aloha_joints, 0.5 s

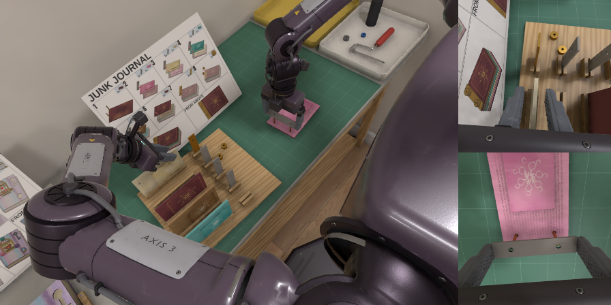R joints 89 45 -124 100 -55 -6 -127, 438 -235 62, 0 0 -100, -100 0 0, 104. L joints 88 19 -129 55 -26 46 -129, 605 76 115, -9 -57 -82, -99 15 0, 26. Torso joints 826. Base. Camera 118 250 831, 41 -33 -85, -77 -63 -13
[1.535, 0.330, -2.259, 0.967, -0.456, 0.801, -2.256, 0.24, 1.555, 0.788, -2.166, 1.739, -0.967, -0.112, -2.222, 0.95, 0.826, 0.000, 0.000, 0.000]

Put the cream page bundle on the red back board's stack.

[1.532, 0.332, -2.258, 0.969, -0.453, 0.794, -2.258, 0.24, 1.519, 0.795, -2.132, 1.725, -0.977, -0.128, -2.241, 0.82, 0.824, 0.000, 0.000, 0.000]
